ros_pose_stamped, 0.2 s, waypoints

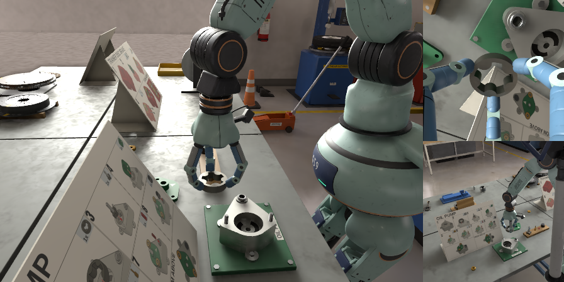R 385 177 123, 1 -1 -100, -14 99 -1, 52, tips 0 -34 146, 30 17 146, -30 17 146. Base. Camera 416 678 456, -5 -89 -45, -100 4 2
pose: {position: {x: 0.3848, y: 0.1775, z: 0.1229}, orientation: {x: -0.071, y: 0.997, z: -0.006, w: 0.002}}
gripper: {position: 0.0522}
thumb: {thumb_x: 0.0000, thumb_y: -0.0340, thumb_z: 0.1460}
index: {index_x: 0.0297, index_y: 0.0169, index_z: 0.1458}
middle: {middle_x: -0.0295, middle_y: 0.0173, middle_z: 0.1460}
base: {forward: 0.0000, left: 0.0000, turn_left: 0.000}

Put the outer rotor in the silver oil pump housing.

pose: {position: {x: 0.3442, y: 0.2163, z: 0.1179}, orientation: {x: -0.045, y: 0.999, z: -0.003, w: -0.001}}
gripper: {position: 0.0378}
thumb: {thumb_x: 0.0000, thumb_y: -0.0189, thumb_z: 0.1412}
index: {index_x: 0.0113, index_y: 0.0064, index_z: 0.1383}
middle: {middle_x: -0.0104, middle_y: 0.0066, middle_z: 0.1384}
base: {forward: 0.0000, left: 0.0001, turn_left: 0.000}
